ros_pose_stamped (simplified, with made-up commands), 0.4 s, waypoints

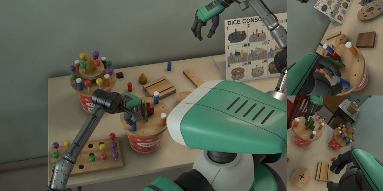R 479 -370 357, -1 0 -100, 49 87 -1, 22, tips 15 28 125, 24 65 126, 7 65 126, -10 40 66, -22 40 59. L 432 34 222, 1 -2 -100, -24 97 -2, 12, tips 15 -33 124, 24 -60 125, 6 -61 125, -10 -42 57, -22 -42 51. Base. Camera -137 486 1126, 51 -45 -73, -66 -75 0
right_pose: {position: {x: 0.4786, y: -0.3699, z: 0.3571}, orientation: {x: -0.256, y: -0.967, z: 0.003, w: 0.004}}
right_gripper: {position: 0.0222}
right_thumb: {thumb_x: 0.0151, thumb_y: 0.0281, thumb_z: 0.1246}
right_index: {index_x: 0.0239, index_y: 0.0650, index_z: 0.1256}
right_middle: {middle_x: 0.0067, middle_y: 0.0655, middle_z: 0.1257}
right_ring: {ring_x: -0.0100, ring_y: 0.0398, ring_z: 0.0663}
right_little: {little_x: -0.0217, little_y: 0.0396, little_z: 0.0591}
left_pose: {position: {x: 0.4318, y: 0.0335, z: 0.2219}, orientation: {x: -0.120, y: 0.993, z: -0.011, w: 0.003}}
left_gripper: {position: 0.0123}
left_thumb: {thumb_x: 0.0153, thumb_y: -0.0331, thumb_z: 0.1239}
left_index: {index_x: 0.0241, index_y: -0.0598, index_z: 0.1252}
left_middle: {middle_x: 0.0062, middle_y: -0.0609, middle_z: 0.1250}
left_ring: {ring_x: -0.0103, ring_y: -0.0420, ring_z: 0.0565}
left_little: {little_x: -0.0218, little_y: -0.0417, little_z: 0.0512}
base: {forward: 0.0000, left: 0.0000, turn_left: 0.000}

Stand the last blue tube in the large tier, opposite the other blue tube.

right_pose: {position: {x: 0.4785, y: -0.3697, z: 0.3569}, orientation: {x: -0.256, y: -0.967, z: 0.003, w: 0.004}}
right_middle: {middle_x: 0.0067, middle_y: 0.0650, middle_z: 0.1257}
right_little: {little_x: -0.0210, little_y: 0.0397, little_z: 0.0587}
left_pose: {position: {x: 0.4325, y: 0.0338, z: 0.2128}, orientation: {x: -0.120, y: 0.993, z: -0.007, w: 0.002}}
left_gripper: {position: 0.0000}
left_thumb: {thumb_x: 0.0170, thumb_y: -0.0461, thumb_z: 0.1199}
left_index: {index_x: 0.0225, index_y: -0.0534, index_z: 0.1228}
left_middle: {middle_x: 0.0060, middle_y: -0.0551, middle_z: 0.1228}
left_ring: {ring_x: -0.0100, ring_y: -0.0417, ring_z: 0.0569}
left_little: {little_x: -0.0211, little_y: -0.0409, little_z: 0.0518}
base: {forward: 0.0002, left: 0.0001, turn_left: 0.000}
